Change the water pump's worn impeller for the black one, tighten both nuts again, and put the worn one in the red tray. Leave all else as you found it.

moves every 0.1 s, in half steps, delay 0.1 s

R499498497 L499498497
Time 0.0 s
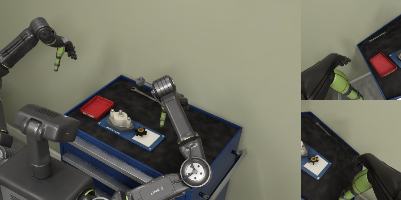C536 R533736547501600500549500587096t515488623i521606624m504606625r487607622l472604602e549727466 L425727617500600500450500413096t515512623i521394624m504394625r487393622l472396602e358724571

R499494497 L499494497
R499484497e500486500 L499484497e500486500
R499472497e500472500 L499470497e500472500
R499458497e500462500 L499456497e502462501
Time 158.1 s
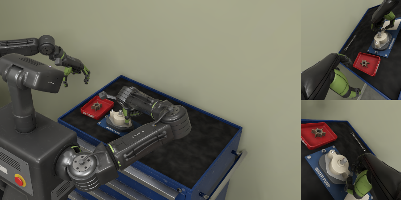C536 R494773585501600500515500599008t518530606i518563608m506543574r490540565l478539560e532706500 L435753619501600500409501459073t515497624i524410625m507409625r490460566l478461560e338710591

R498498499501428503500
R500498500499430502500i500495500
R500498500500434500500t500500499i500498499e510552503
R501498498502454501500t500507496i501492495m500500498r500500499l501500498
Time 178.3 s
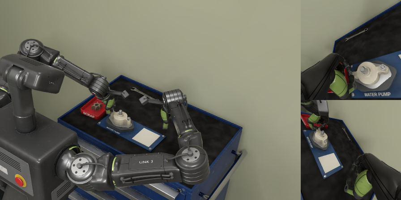C536 R530752554500600501505499600010t517529607i518564608m506544574r490540566l479539560e542707455 L475775598500600500462500407002t518466606i518442608m506455562r490457556l478458551e397705595

L499498497500600500500e429508515
L499498497498586499500e449502508
L500498496498578499500
L500498496498574499500
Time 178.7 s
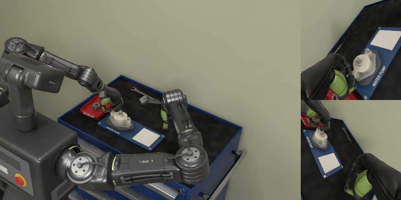C536 R530752555500600500505500600010t517529607i518564608m506544574r490540566l479539560e542708455 L476775598499600500410500456002t518466606i519442608m506455562r490457556l478458551e381706599

L498498495498568499500
L498498495498566499500
L499498493498552499500t500497499i501505498e500552509
Lt501500500i500501500
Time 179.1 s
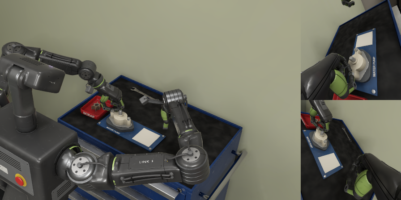C536 R530752555500600500505500600010t517529607i518564608m506544574r490540566l479539560e542707455 L476775598500600501400500505002t518466606i519442608m506455562r490457556l478458551e377712601

Lt500502500i500498500
L496498494t500504500i499496500
Lt500504500
Lt500502500
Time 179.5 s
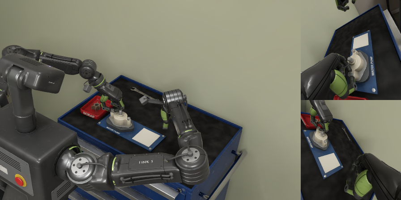C536 R530752554500600501505499600010t517529607i518564608m506544574r490540566l479539560e542708455 L476775597500600501401500511007t518469606i518439608m506455562r490457556l478458551e377716601

Li500498500m500501504r500502502l500501501
Lm500501506r500503504l501502505
L497498501500496500500i500499499r500502506l500502504
L496496500500470500500m500500506l501502506
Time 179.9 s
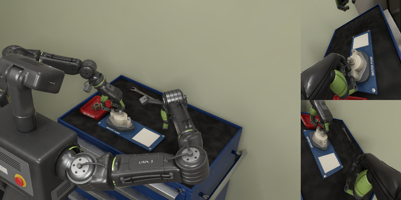C536 R530752554500600500505500600010t517529607i518564608m506544574r490540566l479539560e542708455 L476775598500600500400500510008t518470606i518437608m506456567r490460559l478460554e377716601

L496494500500442500500m500500506r500500503
L496492498500432500500r500500502l501501504e506480496
L496494498500424500500r500500502e518506500
L497498501500416500500m500500501r500500502
